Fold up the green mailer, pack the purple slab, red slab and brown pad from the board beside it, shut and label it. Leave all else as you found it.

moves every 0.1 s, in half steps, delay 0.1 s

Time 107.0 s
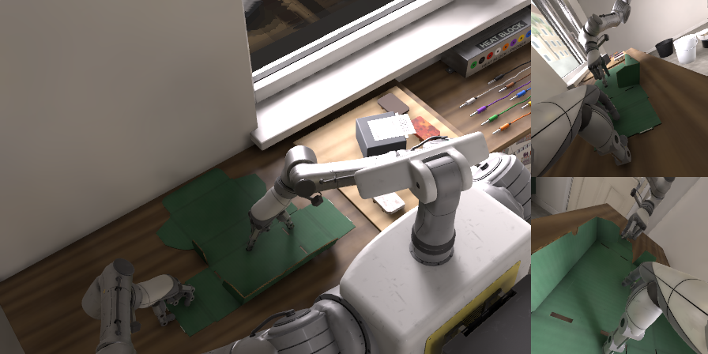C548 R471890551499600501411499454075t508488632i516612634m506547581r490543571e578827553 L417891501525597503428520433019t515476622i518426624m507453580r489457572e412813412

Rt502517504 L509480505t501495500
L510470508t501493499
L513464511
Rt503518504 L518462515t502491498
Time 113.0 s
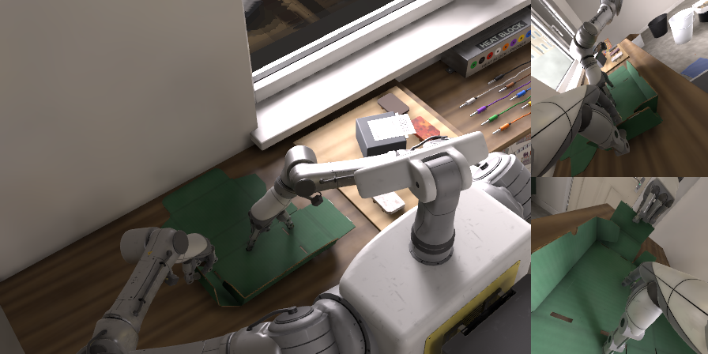C548 R471890551499600501411499454075t509488632i516612634m506547581r490543571e578826553 L432869510505600505424507435000t517464622i521450621m507451568r489453560e406800409

Rt502516504 L482508490512500485500t501490497
Lt501491497
Rt502517504 Lt501491497
L501500503
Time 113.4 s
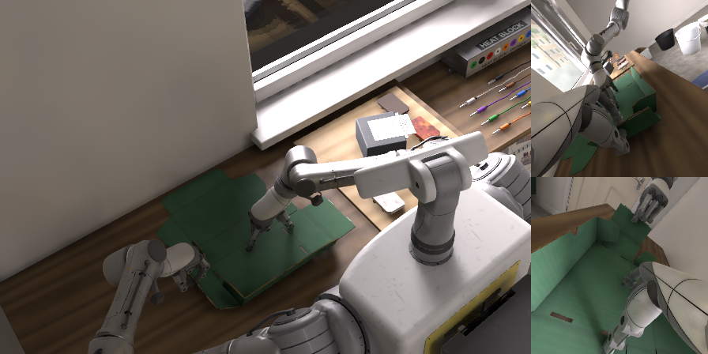C548 R471890551499600501411499454075t509489633i516612634m506547581r490543571e578826553 L429870509514598512425518436000t517464622i522450621m507451568r489453560e407803405

Rt502512503i502486504 Lt500492498i500507496
Rt501508501i500488502 Lt500497499i500503498
Rt502510501i500487501 L500498500t500501500i499500500
Rt502514501i500488501 L500496500i500499500
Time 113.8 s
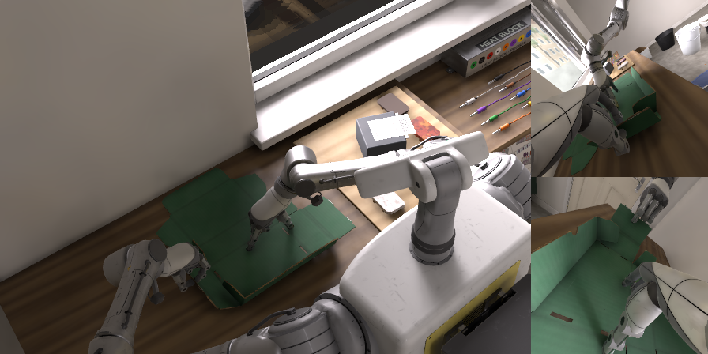C548 R471890551498600501412499453076t508487632i515612634m506547581r490543571e578826553 L429870509513598512425518436000t517464622i522449622m507451568r489453560e407803405

R514536496t503518502i501485502 L499492502t500501500
R512504496i501480502 L497468501i500499500
R513464494496502501500t503517502i502477500 L498440499t500502500i500498501e485462495
R523436489496512505500t502513499i502481497 L513438511497500501500t499506499i499492501m500501503r500501503
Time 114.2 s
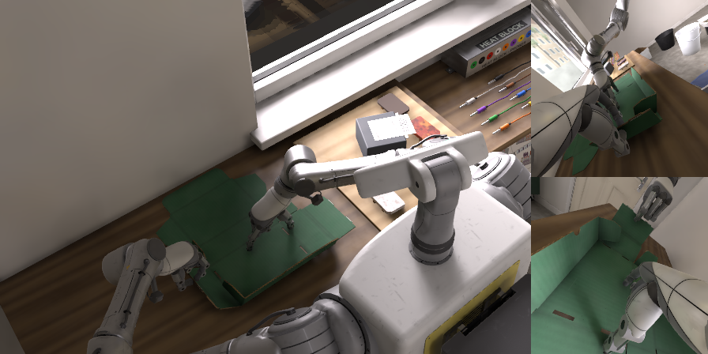C548 R472889551501600500412501452058t510500634i515601634m506547581r490543571e579825554 L428866509513598512426518436000t517466623i522448622m507451568r489453560e405799404

R540424482499522508500t502509495i500490493 L532454524497498501500t498510499i498486501m500501507r500502506
R554446474499528510500t502510492i500491491 L546472533496496501500t498511500i497482501m500502508r500503507
R558470474498532512500t502510490i500490494 L548482538495494502500i497486500m500501508r500502507
R556488473498534512500t502510493i501491497 L547498540497494503500t500503500
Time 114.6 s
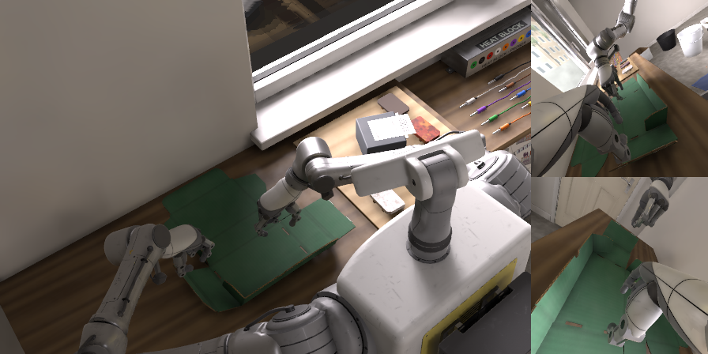C548 R480877547495600500406495467034t513514627i516583625m506547581r490543571e595828552 L434857514513599509427515434018t515476622i519431624m507453575r489456567e404796410

R555494475498534512500t502509496i501496499 L546510539497496503500m499499503r500500503
R556496473499534510500t501507499i500496500 L545520535497496501500t500498500
R556496473499534510500t501505500i500496500 L544526532497494501500t500498500m500500501
R557496471500534511500t500498502i500499500 L544530530497494503500t500497500m500500501
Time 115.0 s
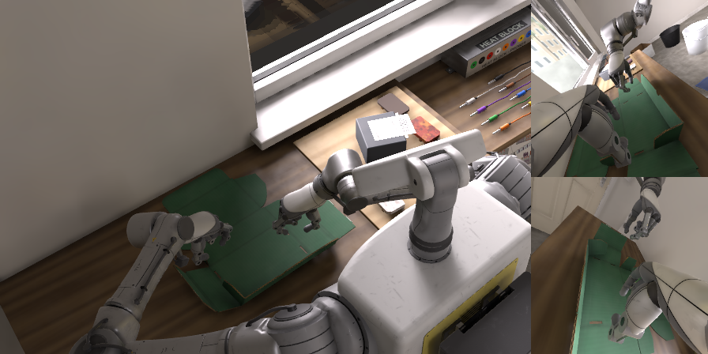C548 R491875542487599501401487491021t515525622i517576624m506547581r490543571e611837539 L444860522511599507429512431021t515477622i518426623m506453579r489457571e407800419

R557496471500534511500t499502500i501491497m501500498r500501499 L542530530497496503500t500497500
R557496471500536511500t500500499i500499500m501500500r499500500 L543532530497496503500t500497500
R556496473500536511500t500504499i500499500 L542532532t500497500
R554498472499534510500i499503502m500500501r500500501 L543532530499496502500
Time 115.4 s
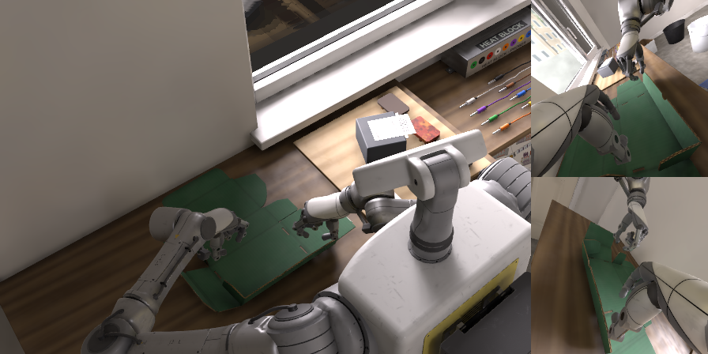C548 R502874536480598504404479516017t516526622i518572623m507547580r489543571e624847518 L452866529509600504431509428018t516474622i518426623m506453580r489457571e411805427

R552498474499532510500 L541530529497494501500
R536498481500522506500i500501500 L528520518
R516498491501510503500
hold
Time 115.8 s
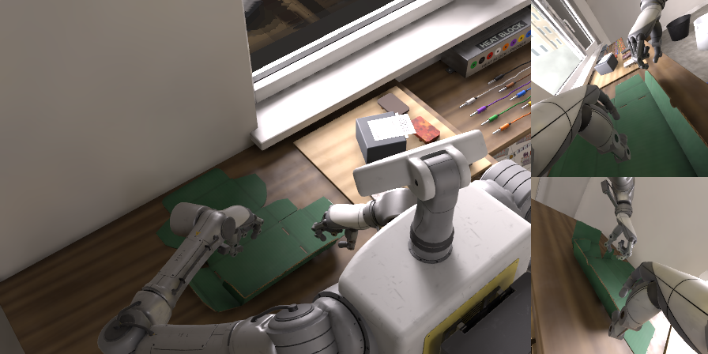C548 R511873532475596508410474534016t516528622i517574624m507547580r489544572e630850502 L459871534508600502433507426016t516472622i518426623m506453580r489456571e414809432

hold
hold
hold
hold
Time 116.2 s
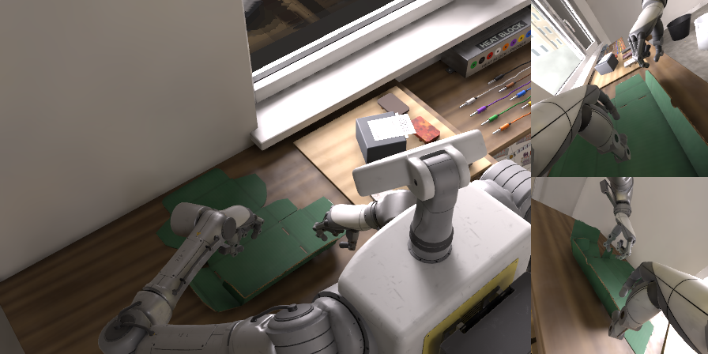C548 R511873532475596508410474534016t516528622i518574623m507547580r489544572e630850502 L459871534508600503433508426016t516472622i518426623m506453580r489456571e414809432

L502496494e496492501
R501500498
hold
hold
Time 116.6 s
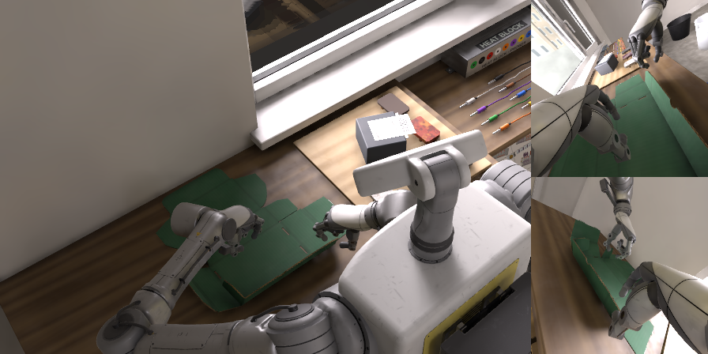C548 R511873532475596508410474534016t516528622i518574623m507547580r489544572e630850502 L459871533508600503433508426016t516472622i518426623m506453580r489456571e413808432

Lt500501501i499499502m500500501
Lt498507506i500490508m500499512
Lt496520512i500477512m499489534
Lt494531510i504469509m499459549
Lt495528504i505474502m500444540
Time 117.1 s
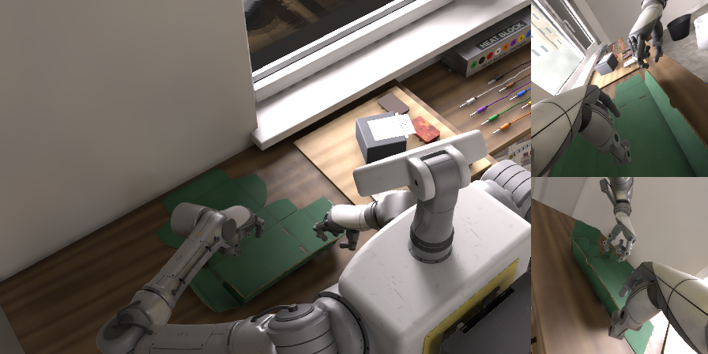C548 R511873532475596508410474534016t516528622i518574623m507547580r489544572e630850502 L459871533508600503433508426054t512492634i518401636m505441617r489456571e413808432

Li506487499m501454518
Lt499507499i505495499m501474502
Lt499504499m501486500
hold
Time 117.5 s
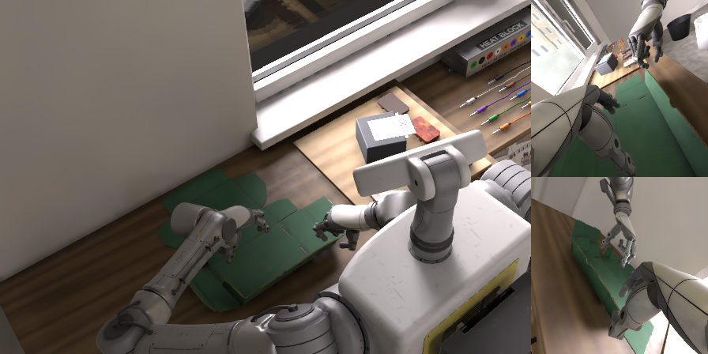C548 R511873532475596508410474534016t516528622i518574623m507547580r489544572e630850502 L459871533508600503433508426103t509509633i525388635m506391635r489456571e413808432

Lt500501500
hold
R501498498 L501510496504500508500
R499498497 L503530497510500519500
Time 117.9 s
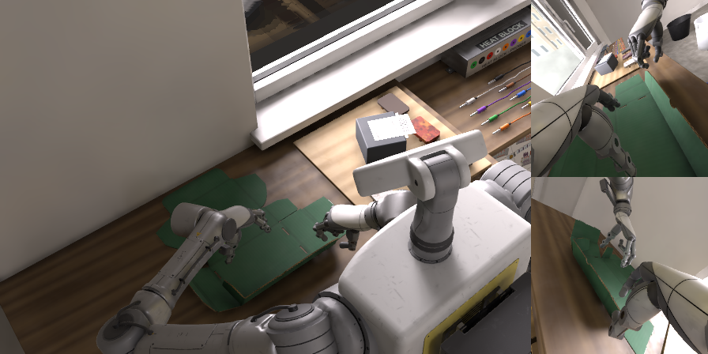C548 R511873532475597508410474534016t516528622i518574623m507547580r489544572e630850502 L459872533506600504433507426103t509510633i526387635m507387635r489456571e414808432

R496496499502502501500 L508542496517498525500
R496496499 L507544498519498526500
R496498499 L508546496519500526500
R496498499 L507546498519500526500
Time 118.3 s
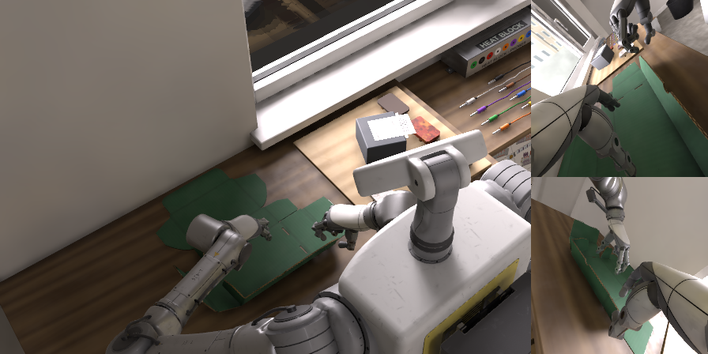C548 R510873532475596509410473535016t516528622i518574623m507547580r489544572e629851502 L459881534489598515432503426103t509510633i526388635m507387635r489456571e418818428

R496498499 L507540498515500518500
R494496498 L505526498507500509500
R497498497502502501500 L501516498
L501514498
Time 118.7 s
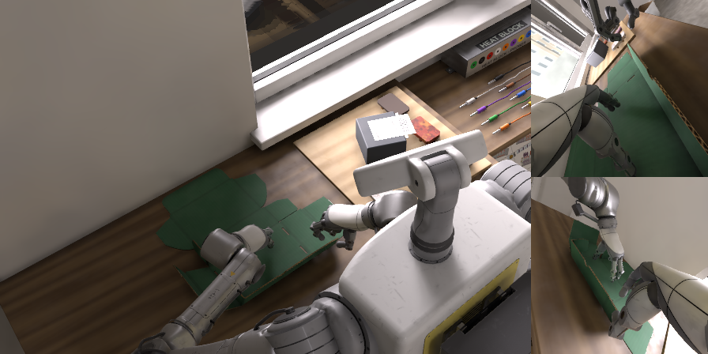C548 R509873532475596510410473535016t516528622i518574623m507547580r489544572e627852501 L460888534480596521432502427103t509510633i526388635m507387635r489456571e422824425

L501510498
hold
L501500498
R500498500
hold
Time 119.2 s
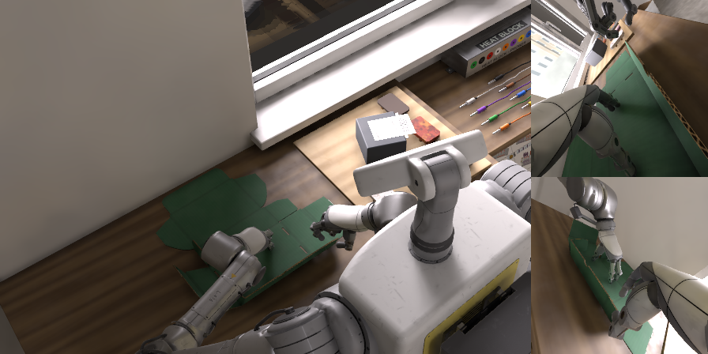C548 R509873532475596510410473535016t516528622i518574623m507547580r489544572e627852501 L460889534480596521432503427103t509510633i526387635m507387635r489456571e423825425

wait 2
L503502499
L503504499
L501506498
hold
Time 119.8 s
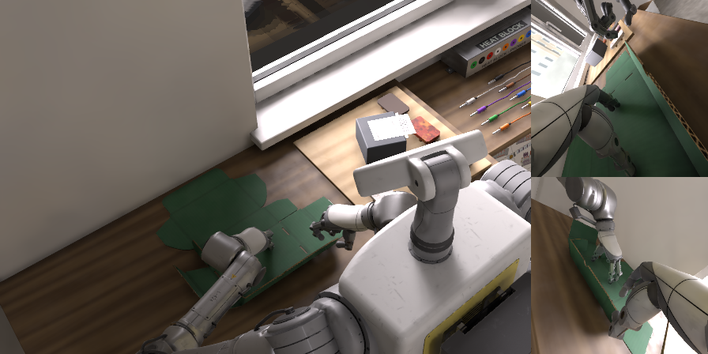C548 R509873532475596510410473535016t516528622i518574623m507547580r489544572e627852501 L460889534481596522432503427103t509510633i525388635m507387635r489456571e423825425

Li501501500
L500506500i501503501
Li501504501
Li501505501
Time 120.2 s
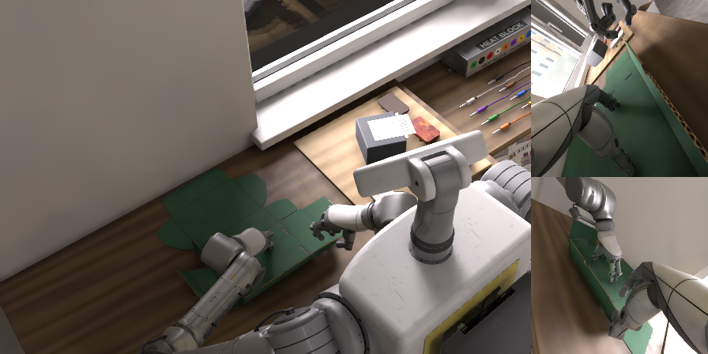C548 R509873532475596510410473535016t516528622i518574623m507547580r489544572e627852501 L460890534481596522432504427103t509511633i525388635m507387635r489456571e423825424

Li501506502
Li501508503
Li501509503
L499506497502500501500i501509502
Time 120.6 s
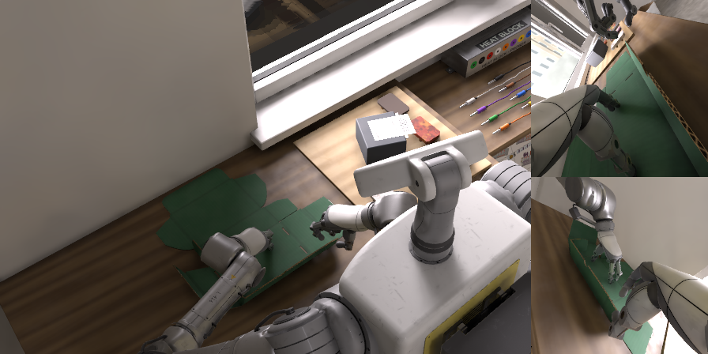C548 R509873532475596510410473535016t516528622i518574623m507547580r489544572e627852501 L460889534482596522432504427103t509511633i525389635m507387635r489456571e423825425

L497506497503502497500t500498501
L498508495
hold
hold
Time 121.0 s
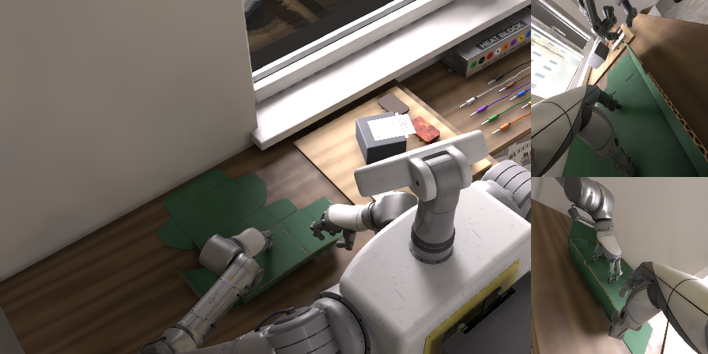C548 R509873532475596510410473535016t516528622i518574623m507547580r489544572e627852501 L460889534483596524432507427103t509511633i525393636m507387635r489456571e423825424

hold
L499508497
Lt500498501i501506501
hold
Li501507502
L496508494t500497501i501509502
L487508489i501508502
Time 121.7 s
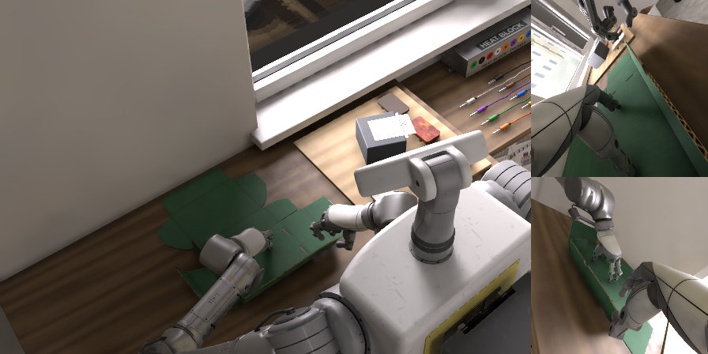C548 R509873532475596510410473535016t516528622i518574623m507547580r489544572e627852501 L460889534483596524432507427103t509511633i525393636m507387635r489456571e423825424

L481508483t500497501
L482508485500500500500i500506501
hold
L501508498
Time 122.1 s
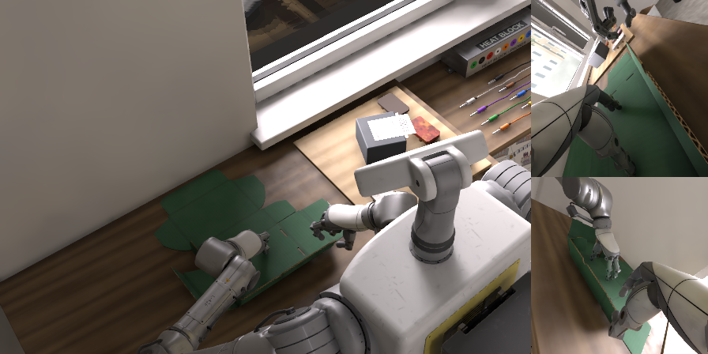C548 R509873532475596510411473535016t516528622i518574623m507547580r489544572e627852501 L458889532483595525431507427101t509508634i526396637m507387635r489456571e421824422

L504508501i500504501
Lt500501500i500504501
hold
Li500501500
L501508498i500500499
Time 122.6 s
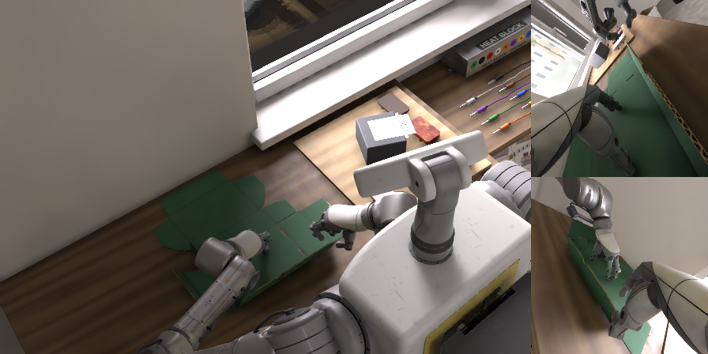C548 R509873532475596510410473535016t516528622i518574623m507547580r489544572e627852501 L458889532484595525431508428101t509510633i525398637m507387635r489456571e421824422

L500498500496500499500i500499500
L499494502485500495500i500499500
L496490505477500488500i500497500
L496490505475500481500i500494498
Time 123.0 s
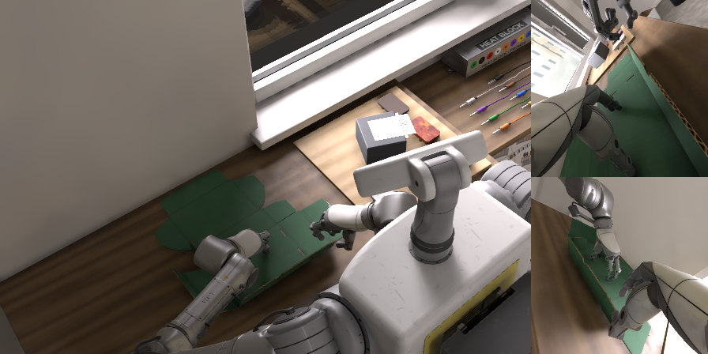C548 R509873533475596510410473535016t516528622i518574623m507547580r489544572e627852501 L458889533487597519431505427102t509510633i525396637m507387635r489456571e419819427

L496494501479500476500i500493498
L496500501483500477500i500495498
L497504501486500480500i501494498
L500502500
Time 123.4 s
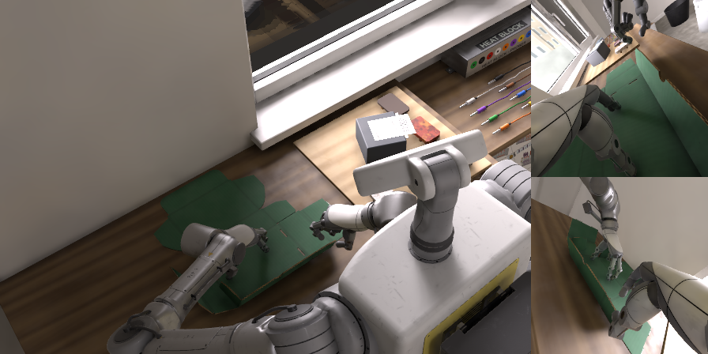C548 R509873533475596510410473535016t516528622i518574623m507547580r489544572e627852501 L457889533503600504432505427103t509510633i525393636m507387635r489456571e417812434

hold
hold
L501500498501500498500
L501504498
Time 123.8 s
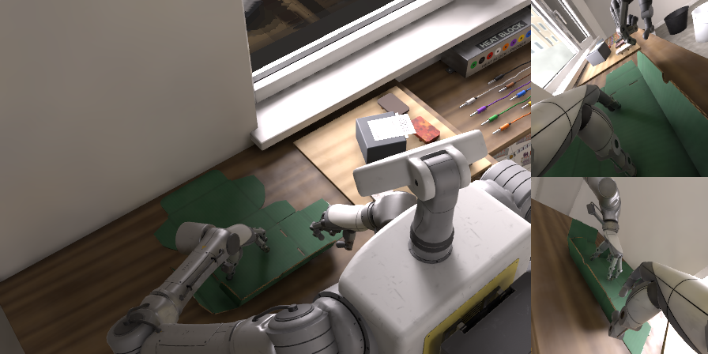C548 R509873532475596510410473535016t516528622i518574623m507547580r489544572e627852501 L458889533506600502432505427103t509510633i525392636m507387635r489456571e417812434

L503510499
L503514497
L501518496
L499520496
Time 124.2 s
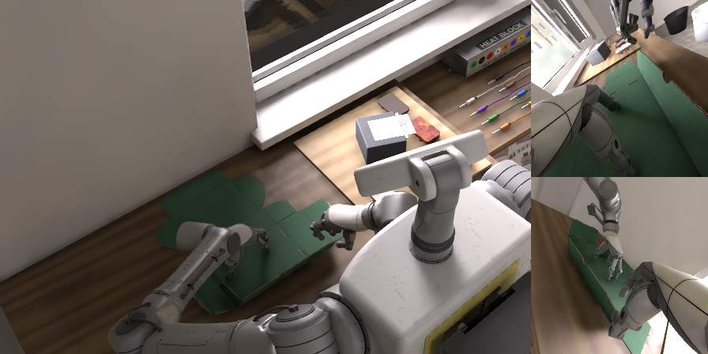C548 R509872532475596510411473535016t516528622i518574623m507547580r489544572e627852501 L458889533505600501432504427103t508513632i525392636m507387635r489456571e417812435

L498522495
Lt501496501
Lt501495502
hold
L498522493t501494502
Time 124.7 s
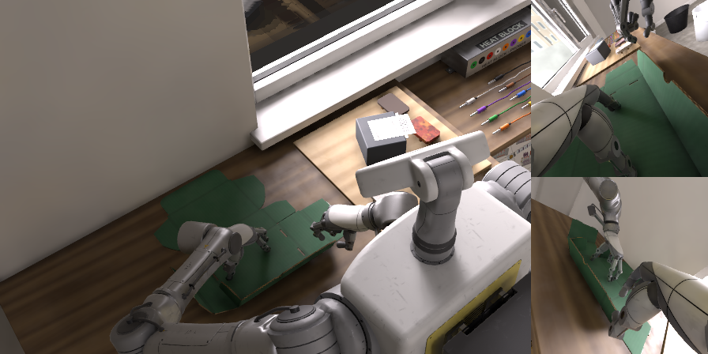C548 R509873532475596510411473535016t516528622i518574623m507547580r489544572e627852501 L458889533505600502432504427103t508513632i526392636m507387635r489456571e417812436

Lt501493502
L498524493499502497500
L498524493498502499500t501492502m499500501
L498524495498500499500
L499526496498500499500t501492503i500496499
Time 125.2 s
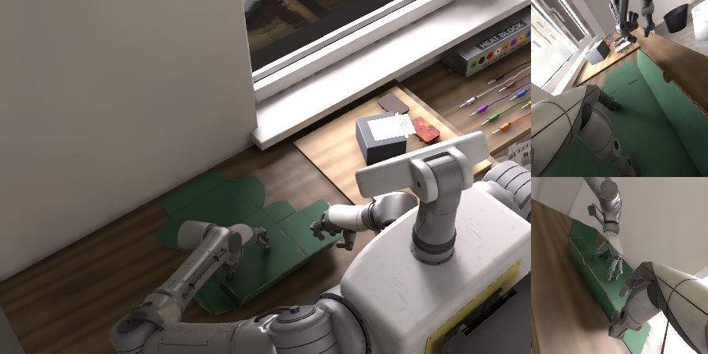C548 R509872532475596510410473535016t516528622i518574623m507547580r489544572e627852501 L458889533504600501432503427103t508512632i526391636m507386634r489456571e418812436

Li500495499
Lt501491503m498501502
Lt501490503i500499500
Lt501490502
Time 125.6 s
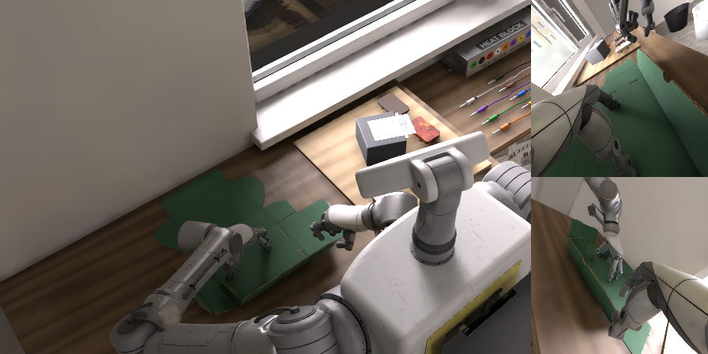C548 R509872532475596510410473535016t516528622i518574623m507547580r489544572e627852501 L458890533504600502432504427103t508512632i526387635m508387635r489456571e418813436

Lm498501502
R500500500
Lm497501502
Lt501492502
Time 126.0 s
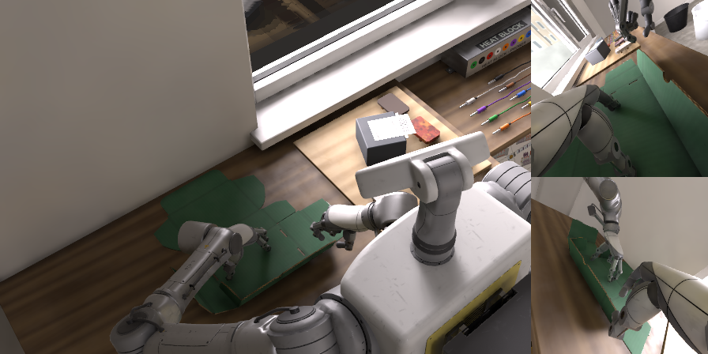C548 R509872532475596510410473535016t516528622i518574623m507547580r489544572e627852501 L458889533504600502432504427103t508513632i525389635m507387635r489456571e418812436

L499530496t501493501
L499532496
L499534496m497501502
L499534496m497502502
hold
Lt501493502
hold
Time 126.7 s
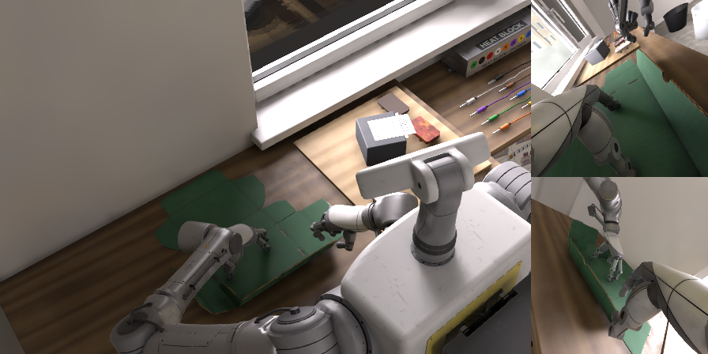C548 R509872532475596510411473535016t516528622i518574623m507547580r489544572e627852501 L458889533504600502432504427103t508514631i525389635m507387635r489456571e418812436

hold
R494514504 L498536495m497502502
R488536511
R484552516
R484556516500502500500
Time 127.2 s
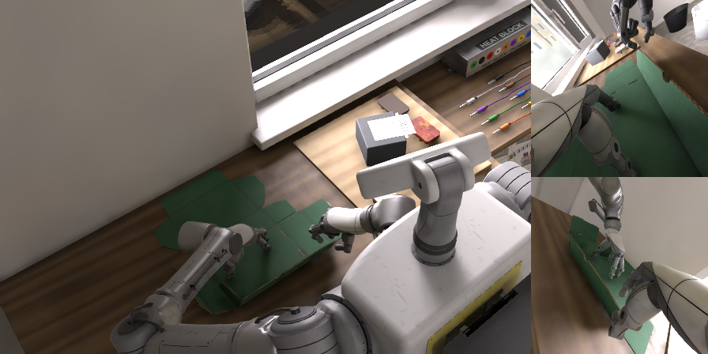C548 R507879534475596510410473535016t516528622i518574623m507547580r489544572e626853500 L458889533504600502432504427103t508513631i525389635m507388635r489456571e418813436

R483542517500494500500
R483518524500482500500 Lm497501502
R486500527499478497500
R488494523498478495500
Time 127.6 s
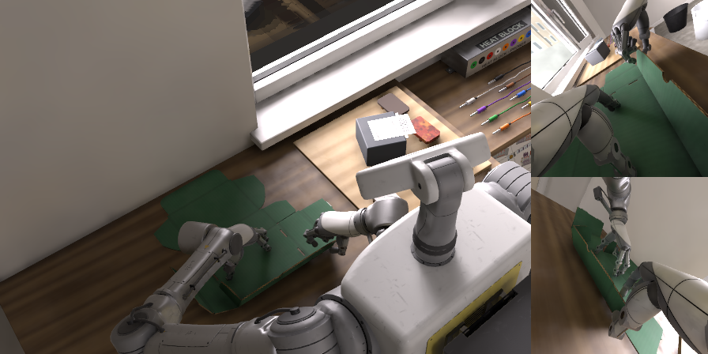C548 R504884538475596508407473527016t516528622i518574623m507547580r489544572e625850509 L458889533504600502432504427103t508513632i525389635m507387635r489456571e418813436

R485492518498480493500
R484490516498480493500
R480490514497480490500
R479492512497480490500
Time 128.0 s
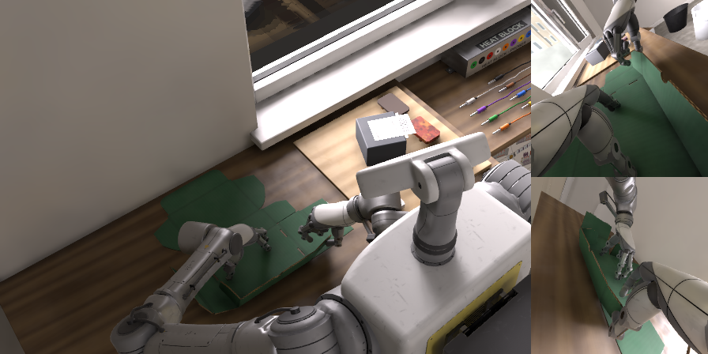C548 R501882540479598503403479513017t516527622i518574623m507547580r489544572e622843525 L458889533504600502432504427103t508513632i525389635m507387635r489456571e418813436

R478492509499482491500
R476490508499482491500
R475490506499480491500
R472494501499480491500
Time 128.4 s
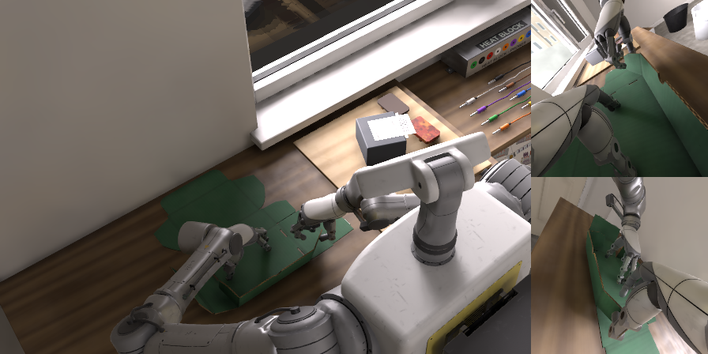C548 R497880542485599501401485499018t516526623i518574623m507547580r489544572e616837537 L458889533504600502432504427103t508513632i525389635m507387635r489456571e418813436

R473496499499482491500t500502499
R473494497501482492500
R469494491500476494500 Lm497501502
R462494482499468496500t501502499
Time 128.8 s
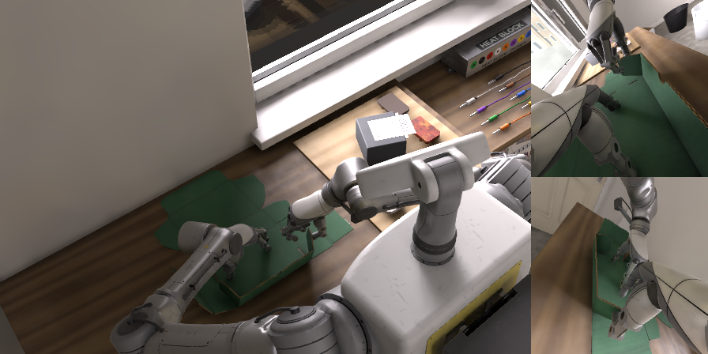C548 R492879540491600499402491485017t516527622i518574623m507547580r489544572e608832546 L458889533504600502432504427103t508513632i525389635m507387635r489456571e418813436

R459496473504466499500
R459500465511472504500
R468506457517480506500t500502500
R479510452518486509500
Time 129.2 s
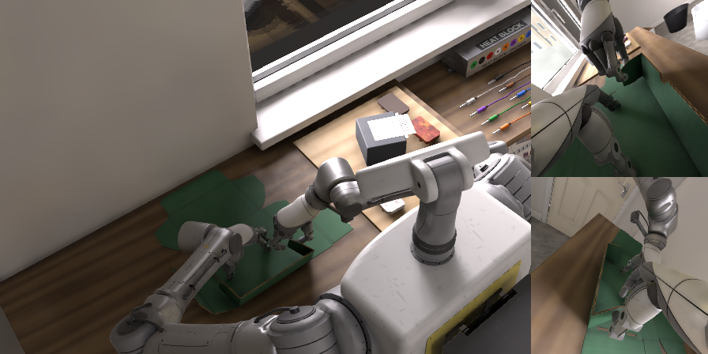C548 R484879534489599505407491464017t516528622i518574623m507547580r489544572e599830549 L458889533504600502432504427103t508513632i525389635m507387635r489456571e418813436

R487516453518492509500
R495518454516496508500
R501514466511498504500
R501508485t500501501 Lm497500502
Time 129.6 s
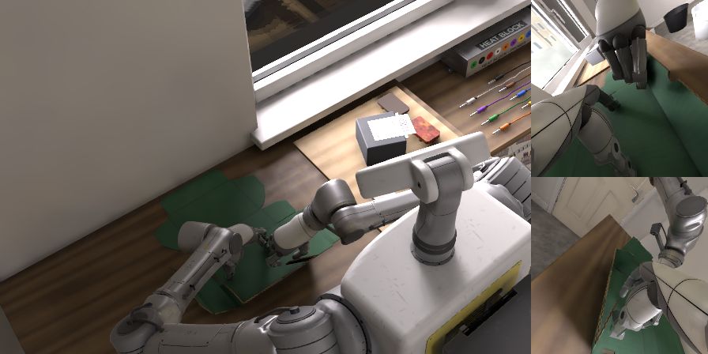C548 R483882525484597515409491459016t516528622i518574623m507547580r489544572e598837542 L458889533504600502432504427103t508513632i525389635m507387635r489456571e418813436

R499498515494500498500
R500486547481500493500
R511482565474500489500
R525484566472502488500t500499500
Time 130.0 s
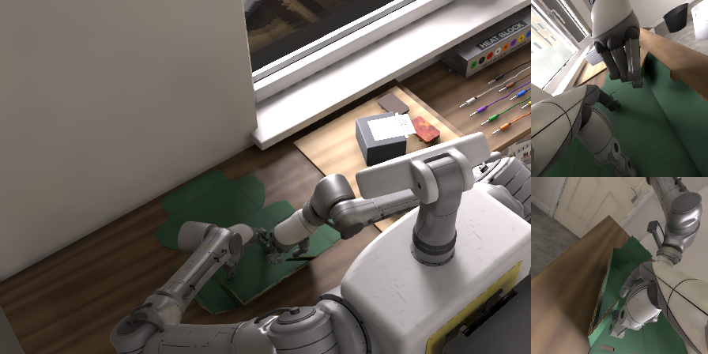C548 R483880531488599506409491460015t516529623i518574623m507547580r489544572e598830550 L458889533504600502432504427103t508513632i525389635m507387635r489456571e418813436

R536492553480502491500
R542496538491500497500
R528478523499496497500
R503446510501492496500
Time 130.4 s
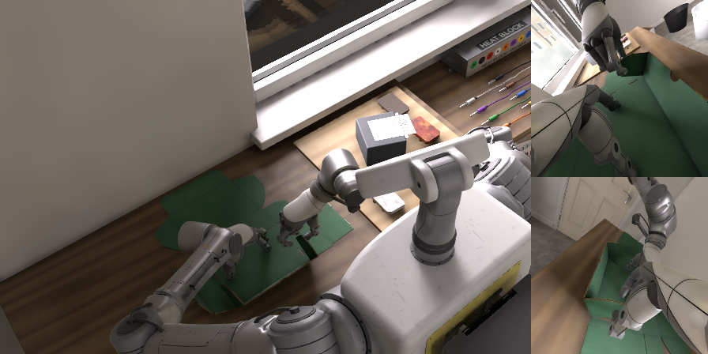C548 R491877539492600497409491460016t516529623i518574623m507547580r489544572e604821556 L458889533504600502432504427103t508513632i525389635m507387635r489456571e418813436

R491438484502486494500
R498456453503484492500
R509482427503484492500
R515502416502486494500
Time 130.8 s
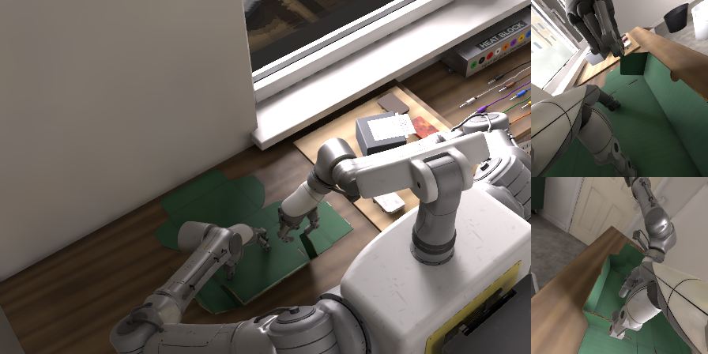C548 R492868531496600499413496451016t516529623i518574623m507547580r489544572e600817559 L458889533504600502432504427103t508513632i525389635m507387635r489456571e418813436

R514520418502488494500
R511536426502490494500
R502556448501492496500 Lm496501501
R491574471
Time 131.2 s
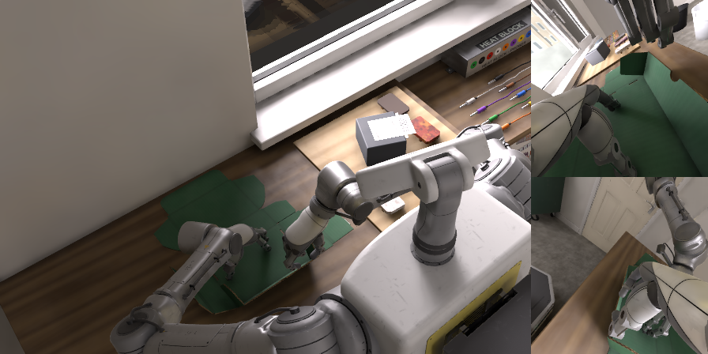C548 R494875516499600501417500444016t516529623i518574623m507547580r489544572e597824555 L458889533504600502432504427103t508513632i525389635m507387635r489456571e418813436

R483560500
R477522524
R473494535
R475488534t500499499
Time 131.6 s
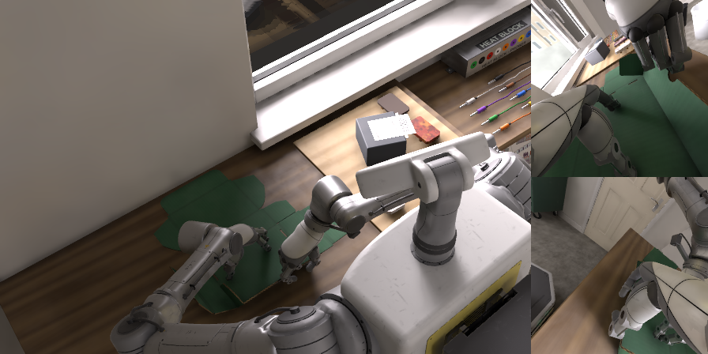C548 R490882518500600501417500444016t516528623i518574623m507547580r489544572e594826554 L458890533504600502432504427103t508513632i525389635m507387635r489456571e418813436

R479492529 Lm497501503
R479496529
R490496516t500499500
R506492494
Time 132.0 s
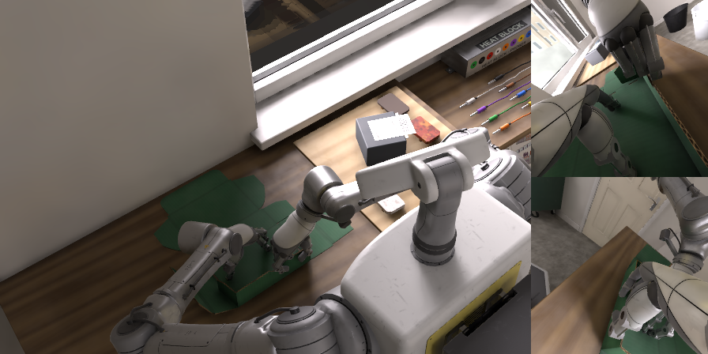C548 R486880523500600500417500444016t516528622i518574623m507547580r489544572e591823556 L458889533504600502432504427103t508513632i525389635m507387635r489456571e418813436

R519482481
R524470479
R525452500496504501500
R525434530493510502500
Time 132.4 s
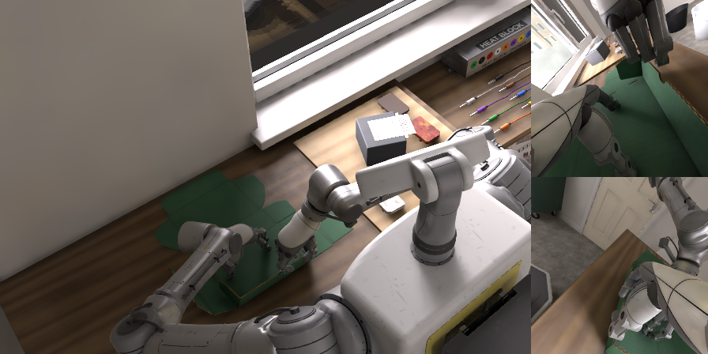C548 R491874520499600500416499445017t516527622i518574623m507547580r489544572e596822557 L458889533504600502432504427103t508513632i525389635m507387636r489456571e418813436

R520440564492516504500
R511466589492516506500
R504490603490516505500
R501500606490516503500 Lm496500501
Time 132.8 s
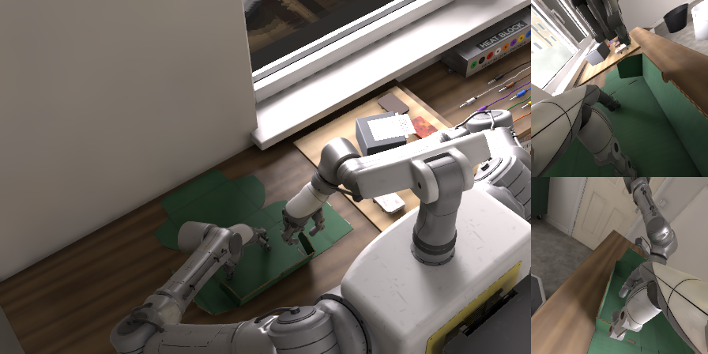C548 R494865536495600494411493455017t516527622i518574623m507547580r489544572e604813561 L458889533504600502432504427103t508513632i525389635m507387636r489456571e418813436

R499502580495512502500
R499502540
hold
R498502499500500500500
